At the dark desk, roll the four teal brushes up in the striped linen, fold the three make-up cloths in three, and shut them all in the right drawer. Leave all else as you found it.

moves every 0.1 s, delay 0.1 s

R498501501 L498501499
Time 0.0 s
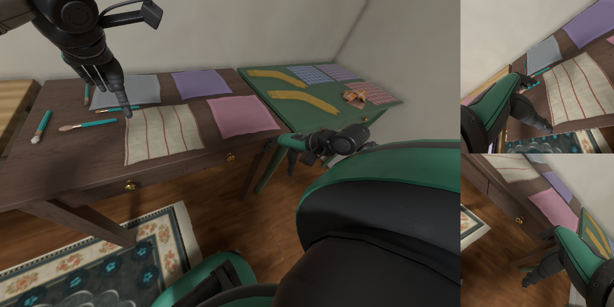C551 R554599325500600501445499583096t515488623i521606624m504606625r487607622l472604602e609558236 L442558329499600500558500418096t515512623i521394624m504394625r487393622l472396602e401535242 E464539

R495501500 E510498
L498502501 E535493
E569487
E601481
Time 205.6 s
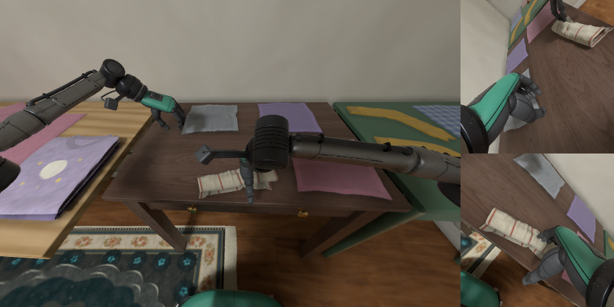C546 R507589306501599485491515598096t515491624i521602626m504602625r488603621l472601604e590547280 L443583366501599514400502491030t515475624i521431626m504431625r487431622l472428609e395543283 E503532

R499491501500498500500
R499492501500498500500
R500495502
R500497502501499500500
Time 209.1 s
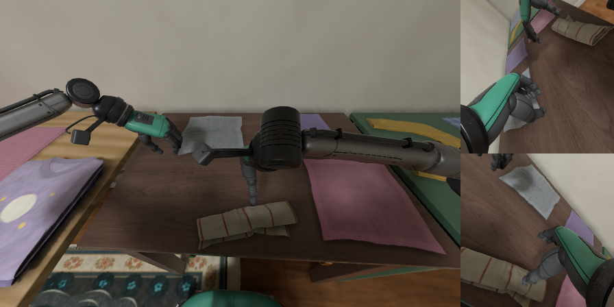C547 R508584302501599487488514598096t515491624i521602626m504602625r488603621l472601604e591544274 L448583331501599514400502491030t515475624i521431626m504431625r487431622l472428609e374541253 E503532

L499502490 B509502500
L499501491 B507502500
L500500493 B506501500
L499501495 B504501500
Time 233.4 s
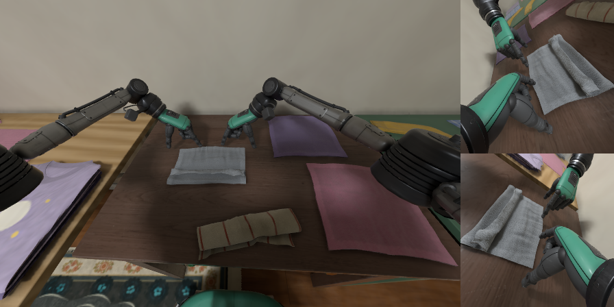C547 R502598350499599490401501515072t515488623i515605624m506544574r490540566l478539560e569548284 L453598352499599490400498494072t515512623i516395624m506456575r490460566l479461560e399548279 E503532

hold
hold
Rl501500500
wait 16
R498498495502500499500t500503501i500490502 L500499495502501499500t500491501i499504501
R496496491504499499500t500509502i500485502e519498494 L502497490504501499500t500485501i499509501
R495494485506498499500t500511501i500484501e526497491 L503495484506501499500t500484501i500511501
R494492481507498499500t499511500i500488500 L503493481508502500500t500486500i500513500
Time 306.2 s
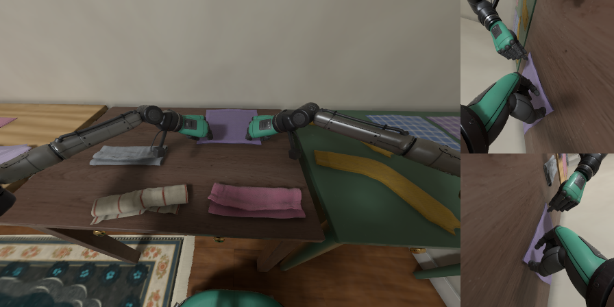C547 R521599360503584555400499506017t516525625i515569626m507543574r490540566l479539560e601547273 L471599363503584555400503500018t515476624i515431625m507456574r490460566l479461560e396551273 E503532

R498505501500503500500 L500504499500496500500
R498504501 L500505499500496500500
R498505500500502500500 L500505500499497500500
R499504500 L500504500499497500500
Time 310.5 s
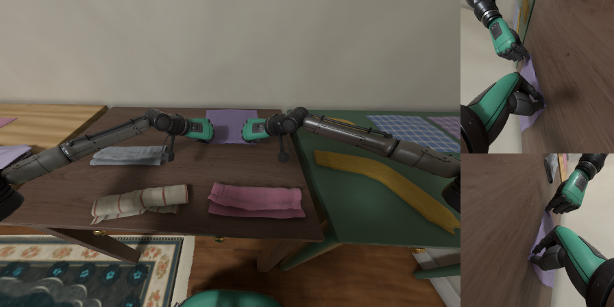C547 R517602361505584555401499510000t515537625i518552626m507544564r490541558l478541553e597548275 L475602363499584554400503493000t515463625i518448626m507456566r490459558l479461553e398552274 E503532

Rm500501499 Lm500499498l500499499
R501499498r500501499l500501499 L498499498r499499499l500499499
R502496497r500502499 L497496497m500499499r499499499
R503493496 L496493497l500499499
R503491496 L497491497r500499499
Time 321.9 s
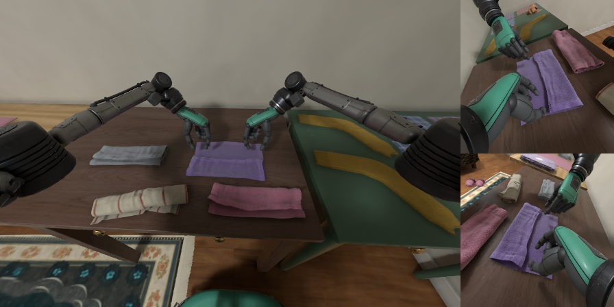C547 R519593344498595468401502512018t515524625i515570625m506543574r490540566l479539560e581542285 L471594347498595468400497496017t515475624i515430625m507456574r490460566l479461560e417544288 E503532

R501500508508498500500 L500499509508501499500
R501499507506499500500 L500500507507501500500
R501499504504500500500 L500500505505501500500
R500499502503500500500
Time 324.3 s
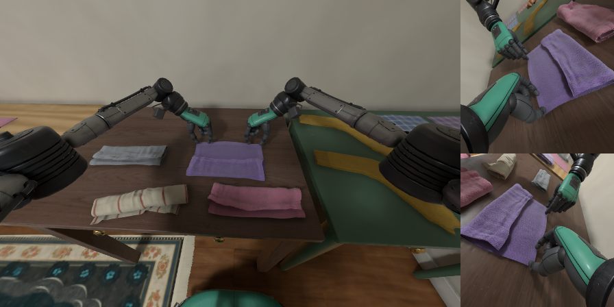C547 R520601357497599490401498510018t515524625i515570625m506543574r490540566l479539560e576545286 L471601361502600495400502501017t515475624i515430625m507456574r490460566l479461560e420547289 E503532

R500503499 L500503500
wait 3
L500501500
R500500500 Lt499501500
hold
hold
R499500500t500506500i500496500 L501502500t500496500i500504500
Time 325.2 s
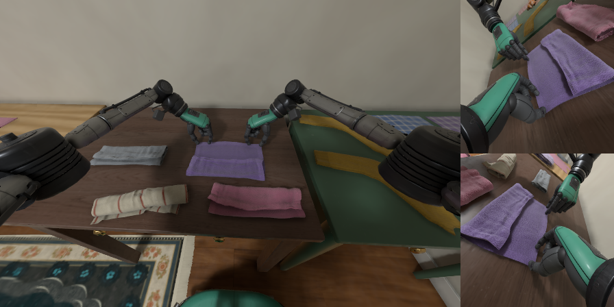C547 R520602357497599490401498510018t515524625i515570625m506543574r490540566l479539560e577546286 L471602362504600495400504501017t515475624i515430625m507456574r490460566l479461560e421548289 E503532

R497500501 L503501500
R496500501t500506500i500496500 L504501500i500504500
R496500501t500505500i500496500 L504502499t500496500i500505500
R497500500t500505500i500496500 L504501499i500504500
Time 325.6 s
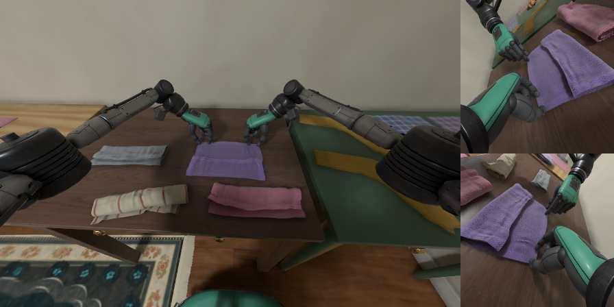C547 R519602357497599490401498510010t515530625i515566625m506544574r490540566l479539560e576546286 L472602362503600495400504501013t515473624i515434625m507456574r490460566l479461560e421548289 E503532

R497500500t500505500i500496500 L504501499t499496500i500504500
R497500500t500505500i500495500 L504501500t500496500i501505500
R497500501t499505500i500495500 L504501500t500496500i501504500
R496500501t500505500i501495500 L504501500t500496500i501504500
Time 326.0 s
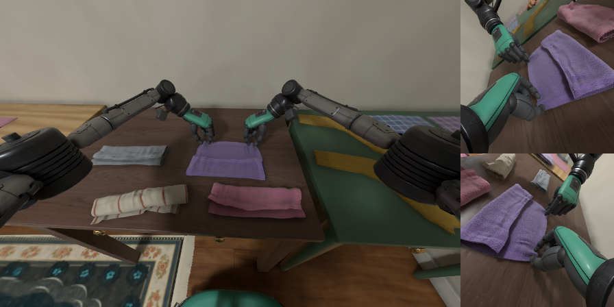C547 R518602357497599490401498510002t515536625i515561625m506544574r490540566l479539560e575546286 L473602362503600495400504501006t515469624i516440625m507456574r490460566l479461560e422548289 E503532

R496500500t500505500i501495500 L504502500t500496500i500505500
Rt500506500i501495500 Lt500496500
Rt500507499i500495500 Lt500496500i500504500
Rt500507499i501494499 Lt500495500i501505500
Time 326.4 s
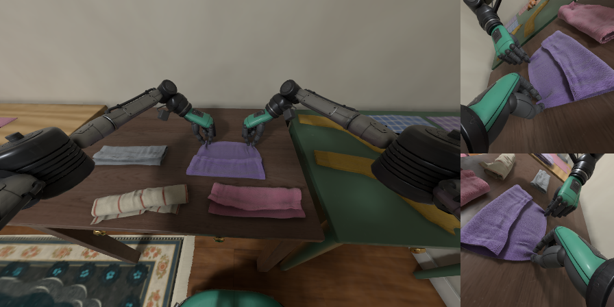C547 R517602357497599490401498510000t515540626i516557626m506544574r490540566l479539560e574546286 L475602362504600495400504501000t515465624i516445626m507456574r490460566l479461560e423548290 E503532

Ri501492499 Lt500495500
Rt500507498i501493498 Lt500494500i501506499
Rt501512496i502488496m500500497r500501498l500501498 Lt500496499i500504499
Rt501517494i502484494r500500497l500500497 Lt500491497i501510497m500500499r500500499l500500499
Rm500500497 Lt501486495i503514495m500500497r500500497l501500497
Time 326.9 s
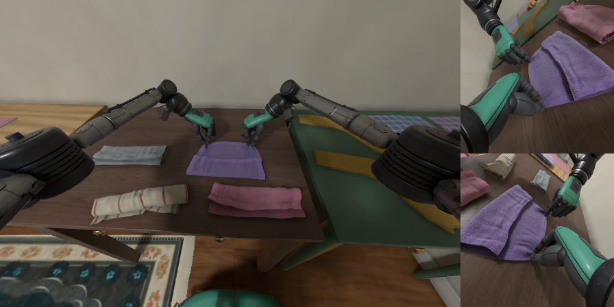C547 R517602357497599490401498510000t515540626i516556627m506544574r490540566l479539559e574546286 L475602362504600495400504501000t515464626i516446626m507456574r490460566l479461560e423548290 E503532

Rm500500497r500500497l501500497 L500502500t501484495i503516494
Rm500500497r500500497 Lm500500497r500500497l501499497
Rm500500497r500500497l501501498 Lm500500497r500500497l501500497
Rm500500497r500500497l500500498 Lm500500497r500500497l501500498
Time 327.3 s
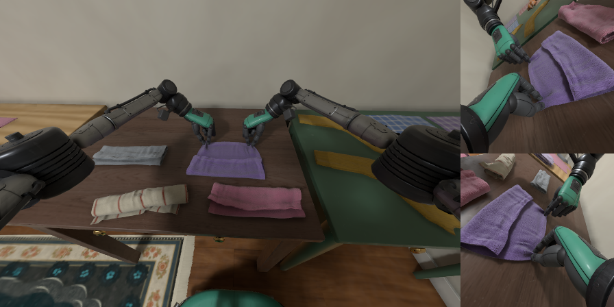C547 R517602357497599490401498510000t515540626i516556626m506544570r490540562l479539556e574546286 L475602362504600495400504501000t516464625i518447626m507456571r490460563l479461557e423548290 E503532

Rm500500497l500500498 Lm500500497r500500497l500500498
Rm500500497r500501497l500500498 Lm500500497r500500497l500500498
Rm500500497l500501498 Lm500500497l500500498
R500498500m500500497 L500500499m500500497r500499498l500499498
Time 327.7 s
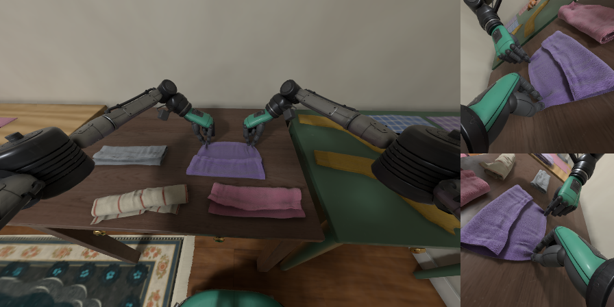C547 R517602357497599490401498510000t515540626i516556626m506544566r491540559l479540553e574546286 L475602362504600495400504501000t516464625i518447626m507456567r490460559l479461554e423548290 E503532

R502495500m500501498r499501499l500501499e502495500 L498497499m500500497
R503493499m500501498r499501499l500501499e504493500 L497494499m500499498r499499498
R503491498 L497492499m500499498r499499499l500499499
R502491497r500501499 L497491498
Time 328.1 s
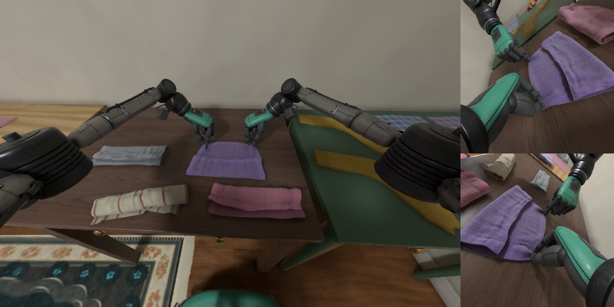C547 R517601357497599490401498510000t515540626i516556626m506545563r490541557l479541552e575544286 L474601361503600495400504501000t516464625i518447626m507456564r490459557l479460552e422548289 E503532

R503491499r500502499 L497491498r500498499l500499499
R502493499 L498493499
hold
L499499500
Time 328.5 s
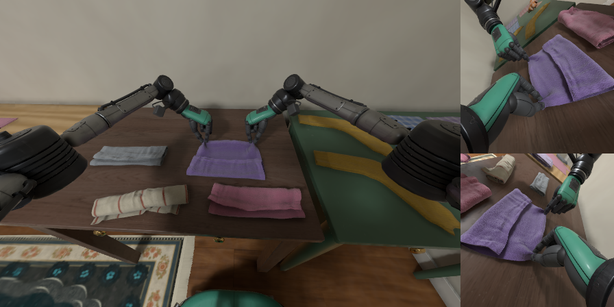C547 R518597357497599490401498510000t515540626i516556626m506545562r490543556l478541551e577543286 L473598361504600495400504501000t516464625i518447626m507455563r490457556l478458551e420547289 E503532

hold
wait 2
R500498498501500500500 L500497498501500500500e495496499
R500495497503500500500 L500495496502500501500e490495497
R501492495505499499500 L499491495504500501500
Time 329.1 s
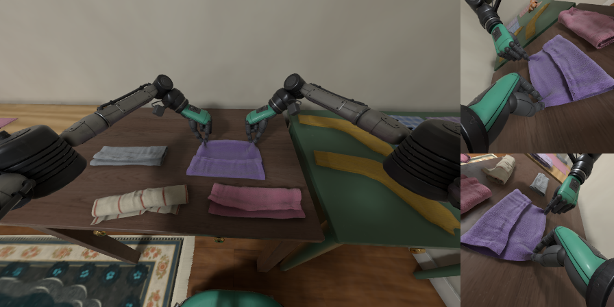C547 R518597356497599490401498510000t515540626i516556626m506545562r490543556l478541551e578543286 L473597361504600496400504501000t516464625i518447626m507455563r490457556l478458551e419546289 E503532

R500491494506499498500 L499490493505500501500
R500490493507500498500 L499489492505500501500
R500490491508500498500 L499490491505500501500
R500490490508499498500 L498490490506500501500
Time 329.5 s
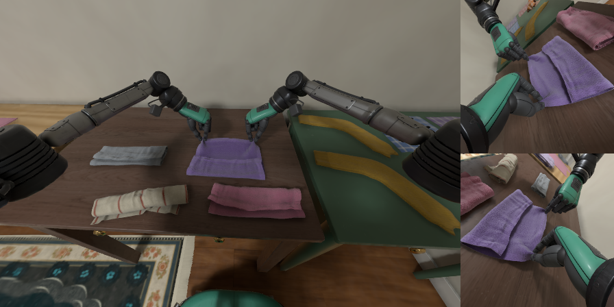C547 R518594355499600499400499509000t515540626i516556626m506545562r490543556l478541551e584542283 L473594359502600502400502501000t516464625i518447626m507455563r490457556l478458551e413545286 E503532

R500490489508499498500 L499490489507500501500
R500490489508499499500 L499490489507500501500
R500491488508500499500 L499491488508500500500
R499492487508500499500 L498492487508500500500
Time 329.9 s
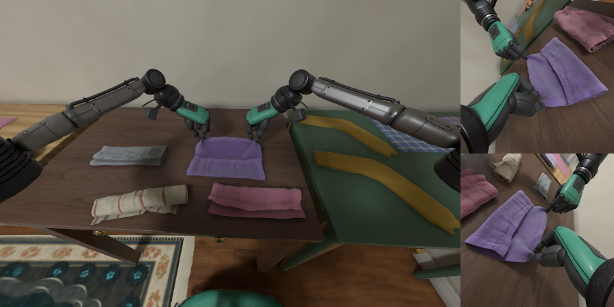C547 R519590351501599510400500508000t515540626i516556626m506545562r490543556l478541551e592540280 L472590355500599511400500502000t516464625i518447626m507455563r490457556l478458551e405543282 E503532

R499492486508500500500e518493488 L499493486508500499500
R499494486509500500500 L499493487508500499500
R500495487509500499500 L499495486509500499500
R499498487508500499500 L499497487509500500500
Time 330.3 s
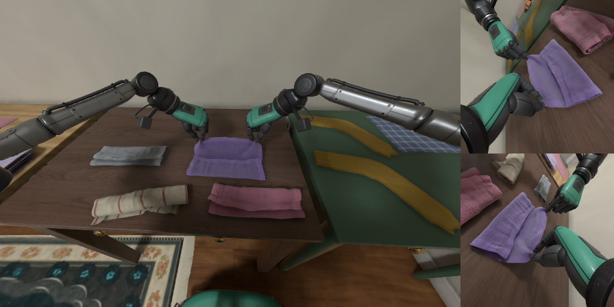C547 R518587346501597522400499508000t515540626i516556626m506545562r490543556l478541551e600537275 L472587350501597522400501501000t516464625i518447626m507455563r490457556l478458551e398543277 E503532

R499498487508500499500 L499498487508500500500
R500499487508500500500 L499499487508500500500e485496486
R500499487508500500500 L499500487508500499500
R500500487508500499500 L499499487508500499500
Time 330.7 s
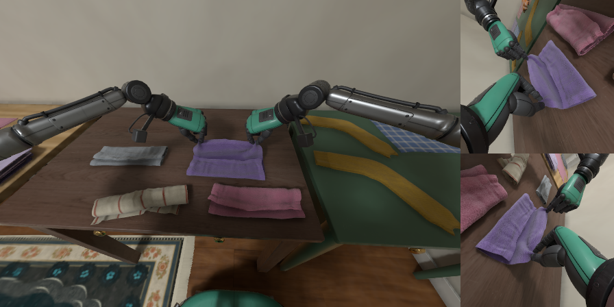C547 R518586341502594534400499508000t515540626i516556626m506545562r490543556l478541551e605537270 L472586345501594534400501501000t516464625i518447626m507455563r490457556l478458551e391542271 E503532

R499500487509500499500 L499499487508500499500
R499501487508500499500 L499500487509500500500
R499502487508500499500e509497490 L499502487509500500500
R500503487508500499500 L499503487508500500500
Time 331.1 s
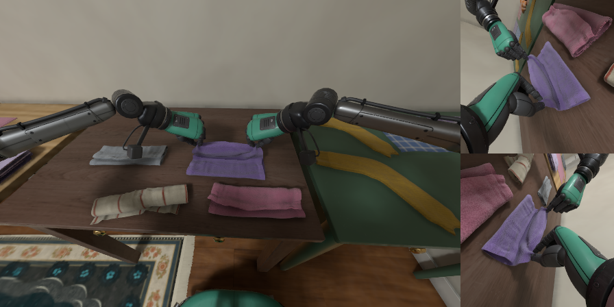C547 R518585337502589545400499508000t515540626i516556626m506545562r490543556l478541551e609536266 L472586340502589545400502501000t516464625i518447626m507455563r490457556l478458551e386541264 E503532

R500504487508500499500 L499504487508500499500
R500507486508500499500 L499506487508500500500
R499506487509500499500 L499506487509500500500
R499507488509499499500 L499506488509500500500
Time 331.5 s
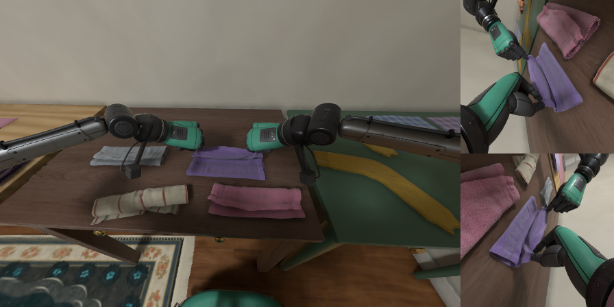C547 R518587332503584555400498508000t515540626i516556626m506545562r490543556l478541551e613537262 L471587336502583555400502502000t516464625i518447626m507455563r490457556l478458551e382542259 E503532

R500507488508499499500 L499506487508500499500
R500507488507500500500 L499507488507500499500
R500507488506500500500 L499507488506500500500
R499507489505500500500 L499507489505500500500
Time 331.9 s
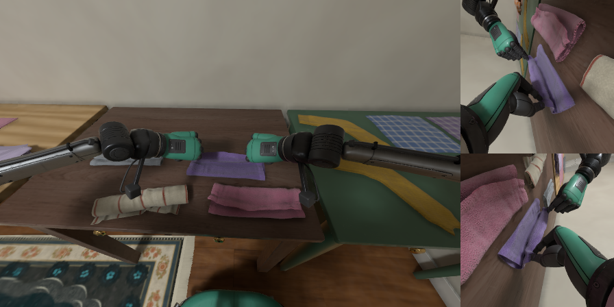C547 R517589327503577564400498507000t515540626i516556626m506545562r490543556l478541551e615540259 L471590331503577564400502502000t516464625i518447626m507455563r490457556l478458551e379542253 E503532

R500506491503500499500 L499506491503500500500
R500503494 L500503495502501500500
L500501498
R500500500500500500500 L500500499500500500500
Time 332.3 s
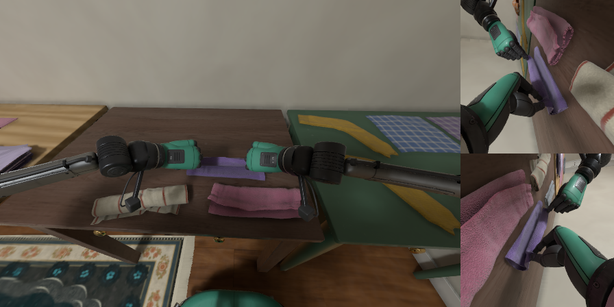C547 R517591324503573568400498507000t515540626i516556626m506545562r490543556l478541551e616543256 L471592328503573568400502502000t516464625i518447626m507455563r490457556l478458551e378542250 E503532

hold
L500499500
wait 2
R500500498t501515495i503485495 L500500499
R500501497499500500500t501508497i502492497m500500502r500499502l500499501 L499501497499500500500t500491497i500508497m500500503r500501502l500501501
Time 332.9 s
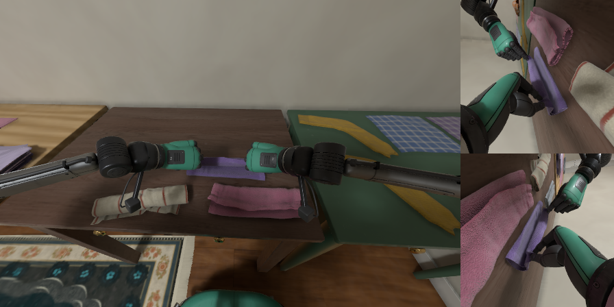C547 R517591324503573568400498507000t515540626i516556626m506545562r490543556l478541551e616543256 L471592328503573568400502502000t516464625i518447626m507455563r490457556l478458551e378542249 E503532

R500502496t500494499i500505499m500499504r500499504l500499503 L499502496498500500500t499504499i498494500m500501506r500501504l501502506
R500502496498500500500t500484499i499513499m500499509r500497507l501498507 L499502496498500500500t500512499i498484499m500501510r500503507l501502505
R500502496t499483499i498514499m500499505r500498508l500499504 L500501496498500500500t500514499i499483499m500501508r500502507
R500501497498500500500t500487499m500500503r500499505 L500501496t500511500r500501505l500500502
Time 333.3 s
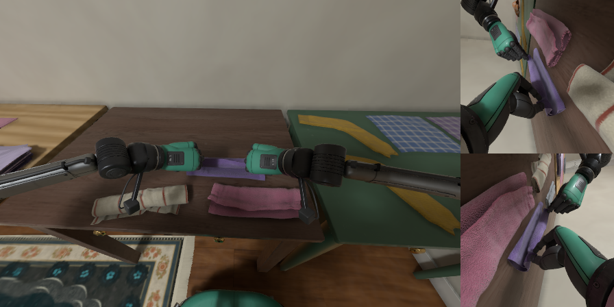C547 R517592322503574567400498507002t515535625i516560626m506544567r490541560l478540554e616543256 L471593326503574567400502502003t515467624i516442626m507456569r490459560l479460555e378542249 E503532

Rt500495500m500500502r500500502l500500502 Lt500504500i500495500m499500502l500500502
Ri500501500r500500501 Lt500501500r500500502
Rm500500502r500500501 Lr500500501l500500502
Rm500500502l501500501
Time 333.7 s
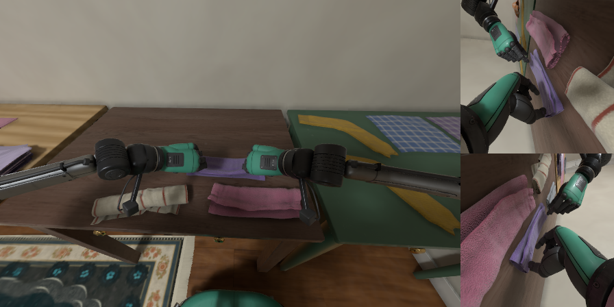C547 R517593322503576565400498507019t515523625i515571625m506544571r490540565l478539558e617543256 L471593325503575566400503502019t515477624i516429625m506457574r490460566l478461558e378542249 E503532

Rm500500502l501500501 Li499501500
Rm500500502 Ll501500501
hold
R499500498 L500500499499500500500
R499499496498500500500 L500499497497500500500
R499499494495500501500 L500499495495500501500
R500498493493500501500 L500499493493500501500
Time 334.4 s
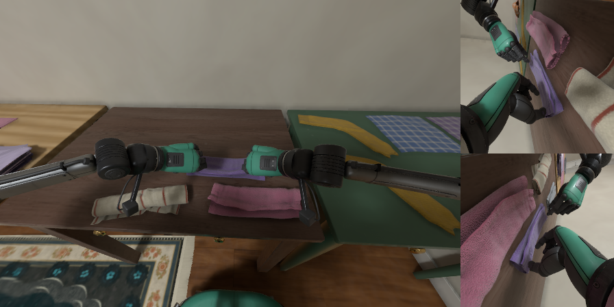C547 R517593321503576565400498507019t515523625i515571625m506544574r490540566l479539559e616543256 L471593325503576565400503502019t515477624i515429626m506457574r490460566l479461559e378542249 E503532

R500499492492500501500 L500499492492500500500
R500498492491500500500e499491503 L499498492491500500500
R500497493490501500500e499490504 L499498492490500501500
R499496494490500501500e499491504 L500497493490500501500
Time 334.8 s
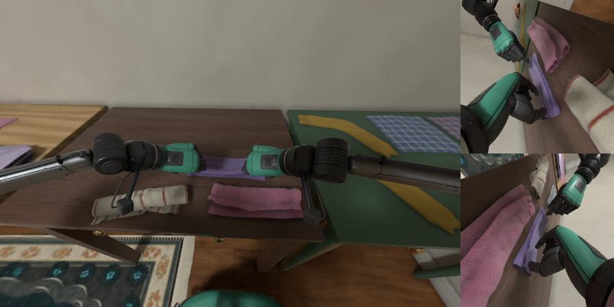C547 R517593318503583556400498507019t515523625i515571625m506544574r490540566l479539559e617541256 L471593322503583556400502502019t515477624i515429626m506457574r490460566l479461559e378541249 E503532

R499496494490500501500 L500496494490500501500
R499495495490500501500 L500495495490500500500
R499494495490500501500 L500494495490500500500
R499493495490500501500 L500494495490500500500e502494506
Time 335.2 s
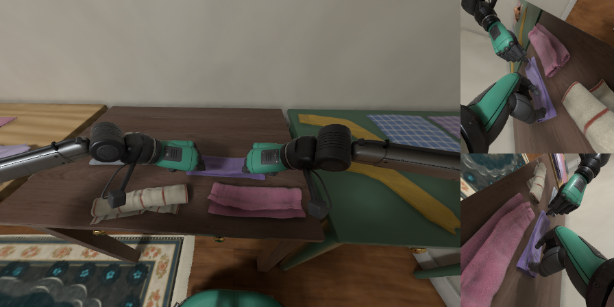C547 R517591314502590544400499508019t515523625i515571625m506544574r490540566l479539559e616537258 L470591318502590544400501502019t515477624i515429626m506457574r490460566l479461559e378540251 E503532

R500492496491500501500 L500492496491500501500e503495507
R500492497491500501500 L500492497491500501500e503496507
R500492497491500501500 L500493497491500501500
R499492498491500500500 L500492498491500500500
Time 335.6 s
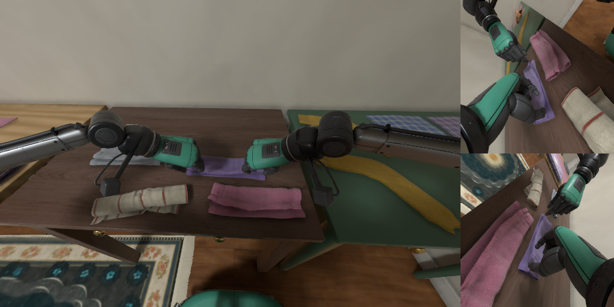C547 R517589313501595532400499508019t515523625i515571625m506544574r490540566l479539559e615535259 L470589316501595532400501501019t515477624i515429626m506457574r490460566l479461559e379539254 E503532

R500493499493500500500 L499493499493500500500
R500494500495500500500 L500494500495500500500
R500496500497500501500 L500496500497500501500
hold
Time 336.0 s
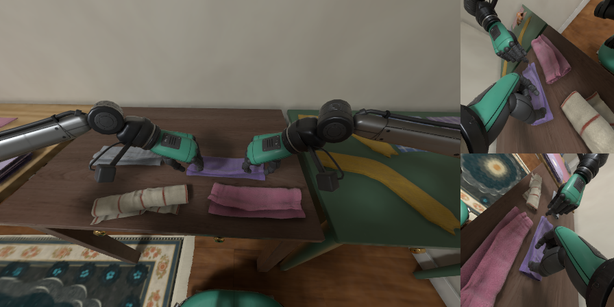C547 R517586312501598522400500508019t515523625i515571625m506544574r490540566l479539559e614534261 L470586316501597522400501501019t515477624i515429626m506457574r490460566l479461559e381539256 E503532

hold
hold
B499502500
B494507500
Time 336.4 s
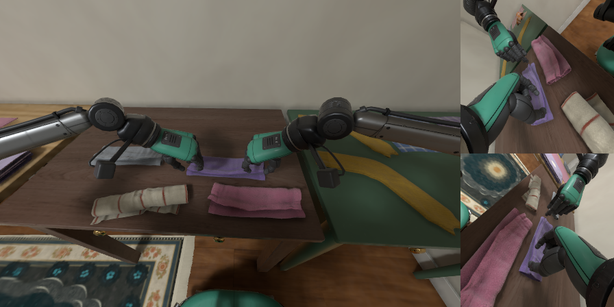C547 R516586312501598521400499508019t515523625i515571625m506544574r490540566l479539559e614535261 L470586316501598521400500501019t515477624i515429626m506457574r490460566l479461559e381539257 E503532

B487515500
B480523500
B474530499
R498498498 L498499498500500499500 B469536499
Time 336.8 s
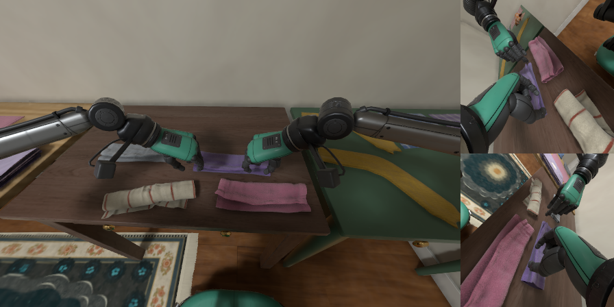C547 R516586312500598521400499508019t515523625i515571625m506544574r490540566l479539559e615535262 L470586315500598521400500501019t515477624i515429626m506457574r490460566l479461559e382539258 E503532

B466540499
B464542500
B464542500
B465541500
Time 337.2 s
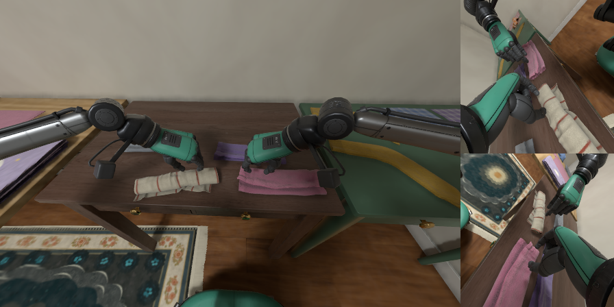C547 R517586312501598521400499508019t515523625i515571625m506544574r490540566l479539559e616535262 L470586316501598521400501501019t515477624i515429626m506457574r490460566l479461559e383539258 E503532

B467539499
B471534499
B475531502
B481524502
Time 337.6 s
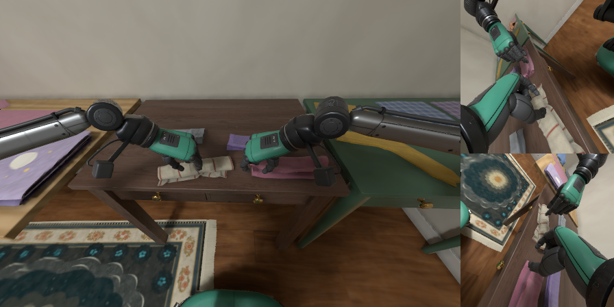C546 R513585314499598522400497508019t515523625i515571625m506544574r490540566l479539559e608536268 L467585318500598522400499502019t515477624i515429626m506457574r490460566l479461559e375540262 E503532

B488516501
hold
hold
hold
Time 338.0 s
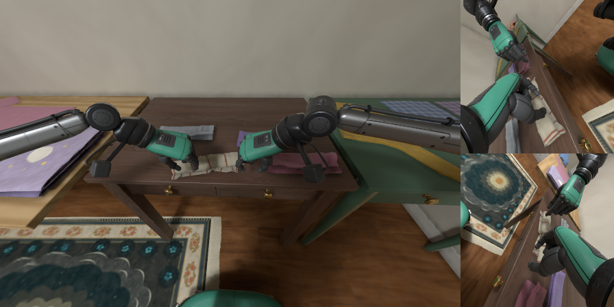C546 R511586315501598521400500508019t515523625i515571625m506544574r490540566l479539559e606536269 L465587319502598521400502501019t515477624i515429626m506457574r490460566l479461559e376540258 E503532

hold
hold
hold
hold
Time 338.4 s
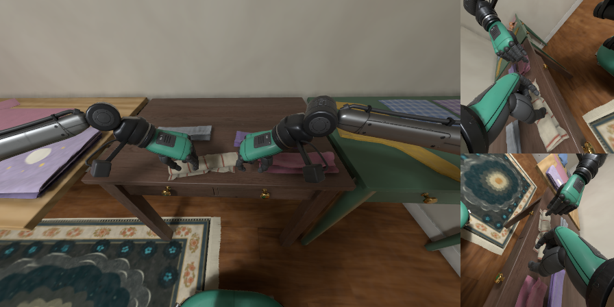C546 R511586315501598521400499508019t515523625i515571625m506544574r490540566l479539559e605536269 L465587319501598521400501501019t515477624i515429626m506457574r490460566l479461559e375540259 E503532

hold
R504507494t500497500i500503500 L498502502500500500500
R509513486500499499500t500491500i500508500
R515521479500498499500t500490500i500510500
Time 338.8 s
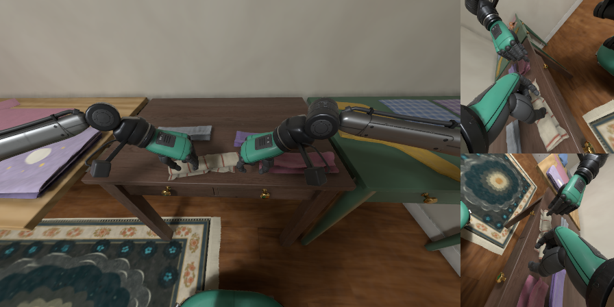C546 R512588313501598521400499508021t515522625i515572625m506544574r490540566l479539559e605536268 L465587319501598521400501501019t515477624i515429626m506457574r490460566l479461559e374540258 E503532

R519527476500498499500 L499501501
R519534477502498499500
R517537481505499499500
R514541485510499498500
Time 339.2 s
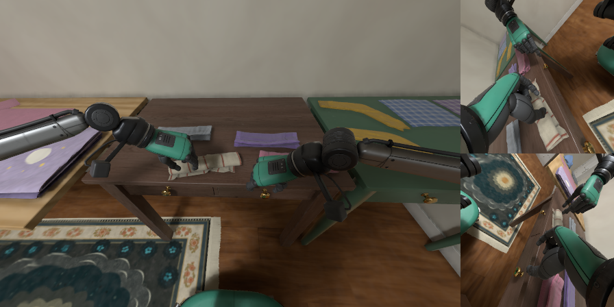C546 R520598304501597524400500505034t515513625i515581625m506544574r490540566l479539559e612539259 L464587319501598522400501501019t515477624i515429626m506457574r490460566l479461559e374540258 E503532

R512543488515499498500
R509540491517499498500
R506533495518500498500
R503527498518500498500
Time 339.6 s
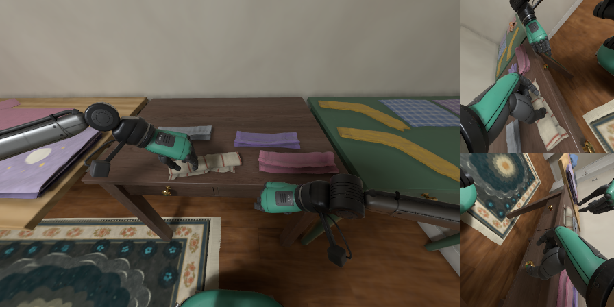C546 R525613300502590543400500505034t515513625i515581625m506544574r490540566l479539559e616545248 L464587319501598522400501501019t515477624i515429626m506457574r490460566l479461559e374540258 E503532

R501523500518499498500
R500520501517499498500
R500518503518499498500
R500516504518499498500
